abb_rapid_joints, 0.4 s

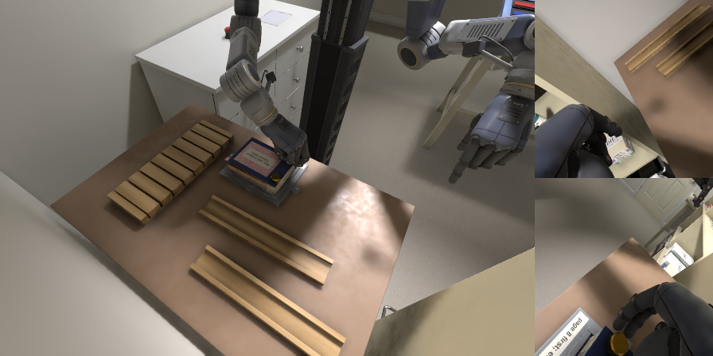R joints -29 24 -13 69 41 -77 -70, 352 145 70, 0 4 -100, -29 96 4, 28, tips 16 25 124, 24 69 125, 6 68 125, -10 41 65, -22 40 58. L joints -30 -29 97 114 58 -88 -42, 230 470 190, 0 0 -100, -99 -11 0, 63, tips 15 7 124, 15 -99 126, 6 -44 74, -10 -40 66, -21 -39 59. Torso joints 752. Base. Camera 742 383 571, -48 -38 -79, -63 77 1
T_ROB_R: MoveAbsJ [-28.7,23.6,-12.6,69.3,41.4,-76.5,-70.1], vmax, fine, tool0;
T_ROB_R: g_MoveTo 27.9;
T_ROB_R: Set_thumb [15.6,25.4,124.4];
T_ROB_R: Set_index [24.0,68.5,125.3];
T_ROB_R: Set_middle [6.5,68.2,125.5];
T_ROB_R: Set_ring [-10.2,41.0,65.2];
T_ROB_R: Set_little [-21.5,39.7,58.3];
T_ROB_L: MoveAbsJ [-30.5,-28.9,97.1,114.0,58.1,-87.6,-42.0], vmax, fine, tool0;
T_ROB_L: g_MoveTo 62.8;
T_ROB_L: Set_thumb [15.2,6.5,124.4];
T_ROB_L: Set_index [14.8,-99.1,125.8];
T_ROB_L: Set_middle [6.2,-43.5,73.9];
T_ROB_L: Set_ring [-9.5,-40.0,65.9];
T_ROB_L: Set_little [-21.4,-39.1,59.3];
Set_torso [752.3];
Set_base [0.0,0.0,0.0];

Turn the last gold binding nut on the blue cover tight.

T_ROB_R: MoveAbsJ [-31.1,43.8,-19.4,40.2,50.9,-94.3,-107.5], vmax, fine, tool0;
T_ROB_R: g_MoveTo 16.0;
T_ROB_R: Set_thumb [14.8,32.3,124.4];
T_ROB_R: Set_index [24.0,63.5,125.3];
T_ROB_R: Set_middle [6.5,63.2,125.5];
T_ROB_R: Set_ring [-10.2,40.0,65.8];
T_ROB_R: Set_little [-20.8,39.2,59.1];
T_ROB_L: MoveAbsJ [-30.2,-28.8,97.0,114.2,58.2,-87.7,-42.1], vmax, fine, tool0;
T_ROB_L: g_MoveTo 62.9;
T_ROB_L: Set_thumb [15.3,6.4,124.4];
T_ROB_L: Set_index [14.8,-100.1,125.8];
T_ROB_L: Set_middle [6.2,-43.5,74.0];
T_ROB_L: Set_ring [-9.6,-40.5,65.4];
T_ROB_L: Set_little [-21.6,-38.9,59.1];
